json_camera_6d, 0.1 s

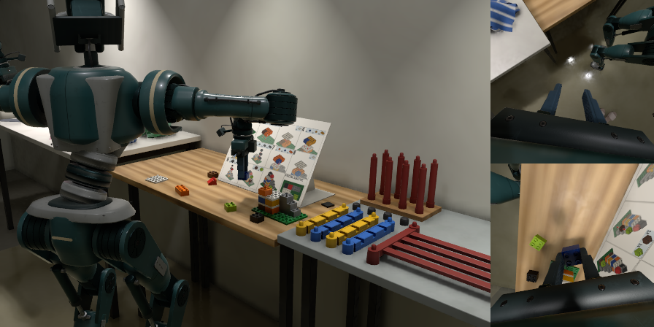R -8 31 1634, 1 96 28, 29 -27 92, 30. L -843 -235 1783, 35 90 25, -4 28 -96, 40. Base. Camera 584, -1 -96 -28
{"right": {"position": [-0.008, 0.031, 1.634], "rotation": [-0.957, -0.075, 0.279, 0.289, -0.269, 0.919], "gripper": 0.030}, "left": {"position": [-0.843, -0.235, 1.783], "rotation": [0.936, -0.326, -0.134, -0.039, 0.283, -0.958], "gripper": 0.040}, "base": [0.000, 0.000, 0.000]}

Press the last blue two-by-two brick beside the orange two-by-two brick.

{"right": {"position": [0.016, 0.025, 1.600], "rotation": [-0.896, -0.115, 0.429, 0.444, -0.245, 0.862], "gripper": 0.000}, "left": {"position": [-0.843, -0.235, 1.783], "rotation": [0.936, -0.325, -0.134, -0.039, 0.283, -0.958], "gripper": 0.040}, "base": [0.000, 0.000, 0.000]}
